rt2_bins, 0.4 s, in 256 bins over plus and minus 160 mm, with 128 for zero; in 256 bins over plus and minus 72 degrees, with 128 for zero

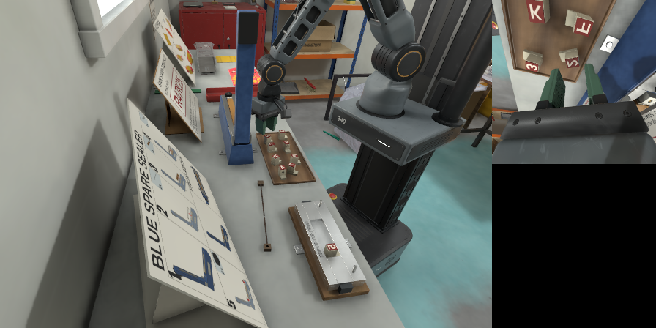R 442 -135 60, 1 0 -100, 99 11 1, 33. Base. Camera 924 498 511, -43 -67 -61, -85 52 3

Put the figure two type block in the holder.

0 128 128 124 128 128 128 166 128 128 128
